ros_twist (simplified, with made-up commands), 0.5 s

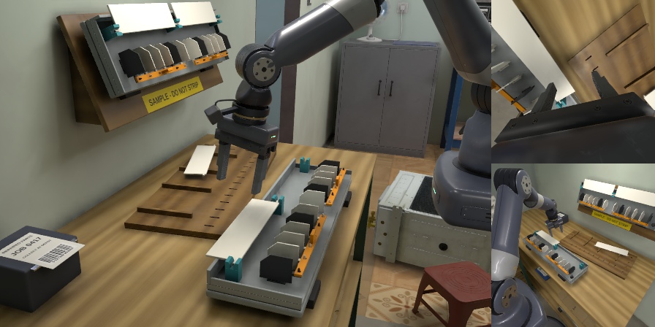R 547 304 126, 13 4 -99, 96 -25 12, 72. Base. Camera 265 1096 467, 30 -89 -34, -94 -33 2

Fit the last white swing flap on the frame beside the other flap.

twist: {linear: {x: 0.115, y: -0.164, z: 0.003}, angular: {x: -0.03, y: -0.06, z: -1.49}}
gripper: {position: 0.072}
cmd_vel: {linear: {x: 0.000, y: 0.000}, angular: {z: 0.000}}
